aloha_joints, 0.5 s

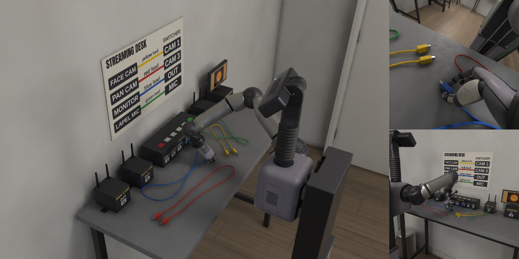R joints 121 29 40 92 125 86 60, 448 -193 18, 21 -41 -89, -94 15 -29, 9, tips 16 23 104, 18 56 105, 4 34 54, -8 32 49. Torso joints 755. Base. Camera -260 1089 1164, 43 -71 -56, -85 -52 0
[2.111, 0.503, 0.690, 1.614, 2.190, 1.497, 1.047, 0.11, 0.016, 0.023, 0.104, 0.018, 0.056, 0.105, 0.004, 0.034, 0.054, -0.008, 0.032, 0.049, 0.755, 0.000, 0.000, 0.000]

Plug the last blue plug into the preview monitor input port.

[2.106, 0.503, 0.688, 1.614, 2.187, 1.491, 1.048, 0.00, 0.015, 0.031, 0.104, 0.018, 0.052, 0.105, 0.004, 0.033, 0.054, -0.008, 0.032, 0.049, 0.755, 0.000, 0.000, 0.000]
